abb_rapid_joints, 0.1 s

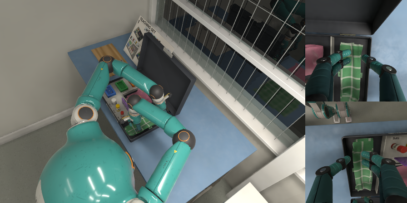R joints 126 8 -81 89 97 -81 17, 314 195 88, 1 2 -100, 0 100 2, 26, tips 0 -22 145, 12 21 146, -12 21 146. L joints 101 74 -73 120 -103 80 -19, 506 203 89, 29 3 -96, 0 -100 -3, 25, tips 0 22 145, 12 -21 147, -12 -21 147. Torso joints 408. Base. Camera 5 -327 1129, 38 47 -80, 84 -54 7
T_ROB_R: MoveAbsJ [125.8,7.7,-80.5,88.9,97.5,-81.4,17.2], vmax, fine, tool0;
T_ROB_R: g_MoveTo 25.8;
T_ROB_R: Set_thumb [0.0,-22.2,145.4];
T_ROB_R: Set_index [11.5,20.5,146.5];
T_ROB_R: Set_middle [-11.5,21.0,146.4];
T_ROB_L: MoveAbsJ [100.8,73.6,-72.9,119.7,-102.7,80.5,-18.8], vmax, fine, tool0;
T_ROB_L: g_MoveTo 25.3;
T_ROB_L: Set_thumb [0.0,21.6,145.4];
T_ROB_L: Set_index [11.5,-20.8,146.6];
T_ROB_L: Set_middle [-11.5,-20.7,146.7];
Set_torso [407.5];
Set_base [0.0,0.0,0.0];

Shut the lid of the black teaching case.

T_ROB_R: MoveAbsJ [117.8,5.9,-76.3,87.4,92.5,-86.0,16.0], vmax, fine, tool0;
T_ROB_R: g_MoveTo 25.9;
T_ROB_R: Set_thumb [0.0,-22.0,144.9];
T_ROB_R: Set_middle [-11.5,21.0,146.5];
T_ROB_L: MoveAbsJ [92.7,70.4,-67.5,117.4,-104.7,83.1,-20.6], vmax, fine, tool0;
T_ROB_L: g_MoveTo 25.5;
T_ROB_L: Set_thumb [0.0,21.4,145.3];
T_ROB_L: Set_index [11.5,-21.2,147.0];
T_ROB_L: Set_middle [-11.5,-20.5,146.8];
Set_torso [432.1];
Set_base [0.1,0.0,0.0];
